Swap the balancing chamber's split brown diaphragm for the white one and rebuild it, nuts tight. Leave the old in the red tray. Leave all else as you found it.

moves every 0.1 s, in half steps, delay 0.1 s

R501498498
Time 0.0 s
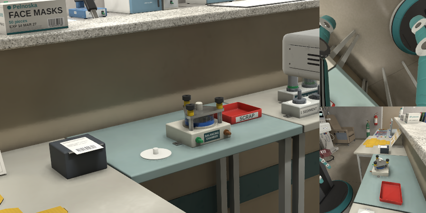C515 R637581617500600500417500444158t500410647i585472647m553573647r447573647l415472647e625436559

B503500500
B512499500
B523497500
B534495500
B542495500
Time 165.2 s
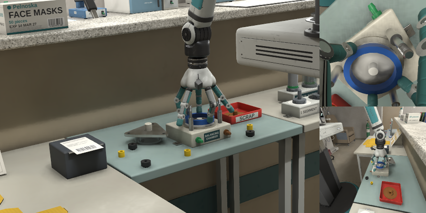C515 R525613640500600500446500584084t500450646i596469642m529540647r471540647l401468641e554460601

R503498499
Rm489488496r511488496
R501502498
R501506498
R501508498
R502508501
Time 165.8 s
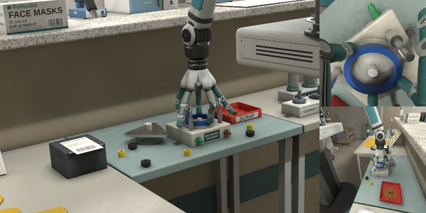C515 R525613640500600500446500584084t500450646i596469642m529540646r471540647l401468641e553460601

R502504501
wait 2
Rt500512498m492491498r508491498
R503500499500498500500t500504499m497497499r503497499
Rt500499500m500501500r500501500
R503500499500500500500
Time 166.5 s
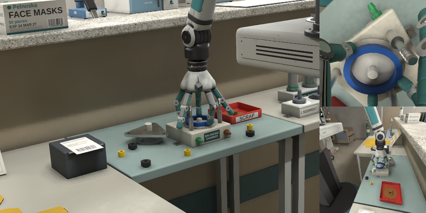C515 R525615640500600500445500584085t500449646i596469642m529541646r470540646l401468641e553461602

R502498501500502500500t500499500m500501500r500501500
Rm500501500r500501500
Rt500497500m502502500r498502500
Rt500493500i505498496m504506500r496506500l496498497
R503496499t500493500i509497493m504506500r496506500l494498496
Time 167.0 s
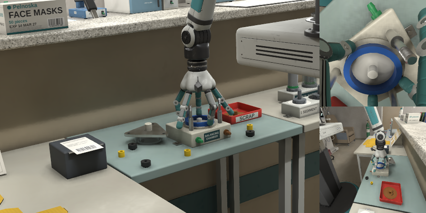C515 R525615640500600500446500584090t500447647i596469642m531543646r469542646l401468640e553462602

R503492499i513496490m503504500l490496491
R503484499t500499500i512496491l492497493
R503476499i509497493l494498495
R502458501
R503442499
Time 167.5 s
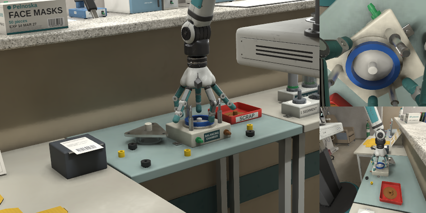C515 R525611640500600500446500584102t500441647i611464631m534547646r466548646l394465635e554459600

R503430499i501500499l496499497
R503430499l496499497
R503440499l496499496
R502456501i502499498l497499497
R502476501l497499497
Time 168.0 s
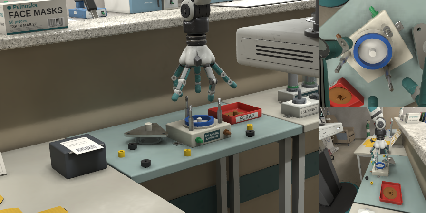C515 R525595640500600500446500584102t500441647i611464631m534547646r466548646l390464632e559448594

Ri502499498
hold
Rl497499497
hold
Rt500495501i496501503m503504501r497504501l501500500
Rt500485503i487504510m509512503r491512503l510503508
Rt500476501i479507514m515520501r486520501l519506512
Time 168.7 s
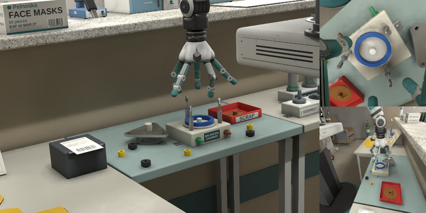C515 R525593640500600500446500584107t500439647i611464631m536549647r464550647l391465633e559447592

Rt500477500i477508514m515521499r485521499l521507512
Rt500482497
Rt500490498m505507498
hold
Rt500499500
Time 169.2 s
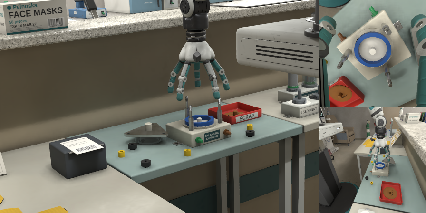C515 R525593640500600500446500584158t500410647i587472646m552572647r448572647l414472646e559447592

Rt500505500i498501500m499499500r500499500l502501500
R498498499500502500500t500509500i495502500m497496500r503496500l506502500
R492498499500504500500t500511500i492502500m495493500r505493500l508503500
R485498500500506500500t500510500i490503500m494492500r506492500l510503500
R481498500500508500500t500508500i490503500m494491500r506492500l510503500
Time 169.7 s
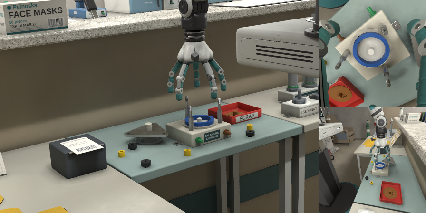C515 R523593640500600500448500585148t500419647i579474647m548567647r451567647l421474647e559447592

R475498498500512500500t500506500i490503500m494491500r506492500l510503500
R469498499500516500500t500505500i490503500m494491500r506492500l510503500
R465498499500518500500t500505500i489503500m493491500r506492500l511504500
R460498500500522500500t500506500i489504500m493491500r506492500l511504500
R458498499499524502500t500507500i489504500m493491500r506492500l511504500
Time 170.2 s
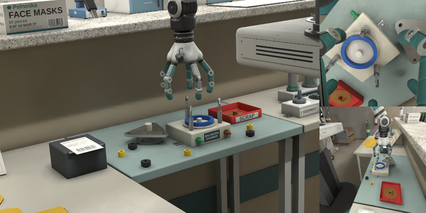C515 R515593640501600500460500592121t500429647i564479647m539554647r460555647l436479647e555449592

R458498499501526503500t500507500i489504500m493491500r506492500l511503500
R458498499502526501500t500508500i489503500m493491500r506491500l511503500
R456498499500526500500t500508500i489503500m493490500r506491500l511503500
R456500499500526500500t500509500i489504500m493490500r507491500l511504500
R458500499499526502500t500508500i488504500m493490500r507491500l512504500
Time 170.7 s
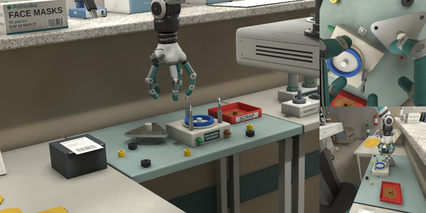C515 R502593640500600500483500599092t500441647i548484647m529540647r469543647l452484647e550453591

R460502500499526502500t500509500i488504500m493490500r507490500l512504500
R458504501500526500500t500510500i488504500m493490500r507490500l512504500
R458510499500524500500t500511500i489504500m493490500r507490500l511504500
R462514501501522503500t500512500i489504500m493491500r507490500l511504500
R469518499501520503500t500512499i494502499m496495499r505493499l506502499
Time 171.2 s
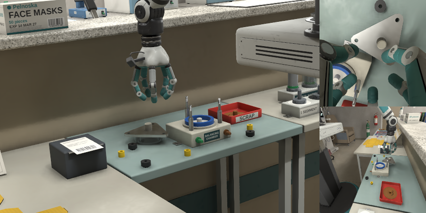C515 R491595640500600500507500600059t500456647i532490647m519526647r479529647l469490647e544458591

R477520499500518500500t500511499i495501499m497496499r504494499l505502499
R485520500500514500500t500511500r503496500l503501500
R492518499500510500500t500501499m499498499r502498499l502501499
R498514499499506502500t500504498i490503496m495492496r506492496l510503496
R500510500499504502500t500502500i499500500m500500501r501499499l501500500
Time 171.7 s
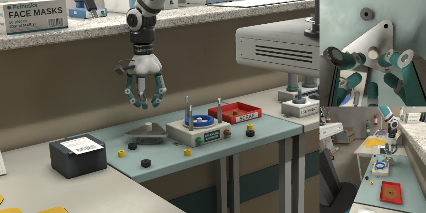C515 R485600640500600500520500598040t500469646i525492646m515521646r484522646l475492646e539465592

R503504499m501501501r500500501l499499501
Rt500502501i504499502
Rt500501500i500500501m499500500r500500501l499500500
Rt500506497i491503496m494492496r506492496l509503496
R502500501t500501500i501500500m500501500r499500500l499500500
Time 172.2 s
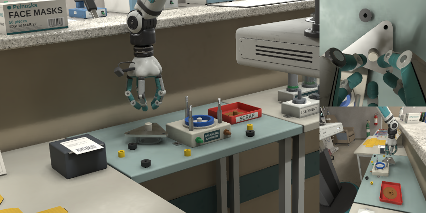C515 R485602640500600500521500598036t500472646i524492646m514520646r486520647l477492646e539466592

R502516501t500501500i498501499m499499499r501498499l502501500
R502536501t500504499i495502498m497496498r503496498l505502498
R504556499t500500501i503499501m502503501r498503501l496499501
R504566499
R503556499i506498503
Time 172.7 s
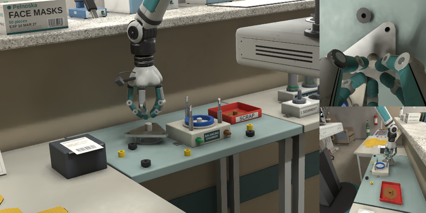C515 R485611640500600500521500598028t500476645i520494644m512517645r488517645l480494645e537471594

R503536499502500501500
R503514499m501501501
Rl500500501
hold
hold
Rt500502500i498501500m499498500r501499501l501500500
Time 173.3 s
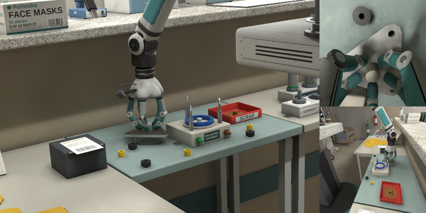C515 R485618640500600500521500598036t500474647i524492647m515521647r485521646l475492647e535477596

Rt500505500i495502500m497496500r503497501l505501500
Ri494502500m497496500r503496500
Rt500505500i494502500m497496500r504495500l505502500
Rt500505500i494502500m497496500r504495500l505502500
Rt500505500i494502500m497496500r503495500l505502500
Rt500505500i494502500m497495500r504495500l506502500
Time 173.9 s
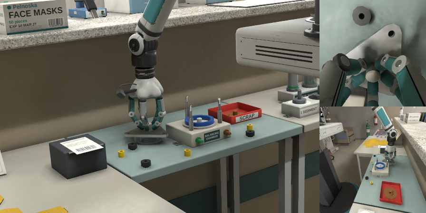C515 R485618640500600500521500598022t500481647i518494648m511516647r489515647l481494647e535477596

Rt500501500i499500499m497495500l506502500
Rt500502499i494502497m498497498r503496498l504501498
R502498501t500507496i488504493m495492494r506491493l509503494
R503484499t500511494i483506490m491489491r509487490l513504491
R503462499t500509495i486505492m493491493r507490492l511504493
R502432501t500509495i485505492m493490494r508489493l512504493
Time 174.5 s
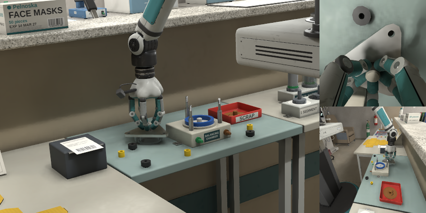C515 R485617640500600500521500598017t500483647i516495648m510513647r491513647l485495647e535476595

R504408501t500510495i484505491m492489493r509488492l513504492
R508396501t500511494i482505490m491487492r510487491l515505491
R513392500
R519398500498492499500
R527408500498480499500
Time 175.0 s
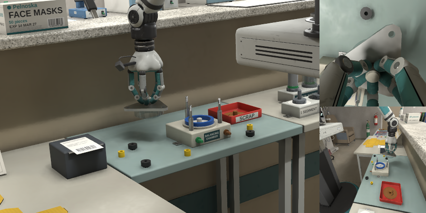C515 R487595640500600501521500598017t500484646i516495647m509513647r491513647l485495646e541460590

R542438501500472500500
R552466500500470500500
R563486499501464498500
R571494499501458498500
R576498499500456500500
